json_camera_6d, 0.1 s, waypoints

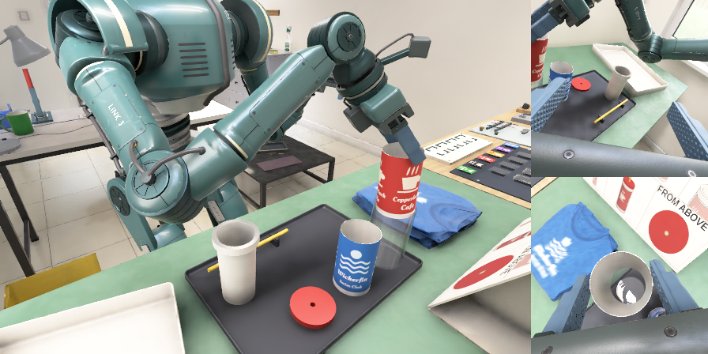R 227 -49 502, 64 65 41, 10 45 -89, 64. L 110 -200 686, -32 61 -73, -95 -26 19, 110. Base. Camera 435, 0 -88 -47
{"right": {"position": [0.227, -0.049, 0.502], "rotation": [0.765, -0.605, -0.219, 0.104, 0.453, -0.886], "gripper": 0.064}, "left": {"position": [0.110, -0.200, 0.686], "rotation": [0.071, -0.748, -0.660, -0.946, -0.260, 0.192], "gripper": 0.110}, "base": [0.000, 0.000, 0.000]}

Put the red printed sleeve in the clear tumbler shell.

{"right": {"position": [0.236, -0.044, 0.505], "rotation": [0.812, -0.551, -0.191, 0.105, 0.461, -0.881], "gripper": 0.062}, "left": {"position": [0.110, -0.200, 0.686], "rotation": [0.071, -0.748, -0.660, -0.946, -0.260, 0.192], "gripper": 0.110}, "base": [0.000, -0.001, 0.000]}
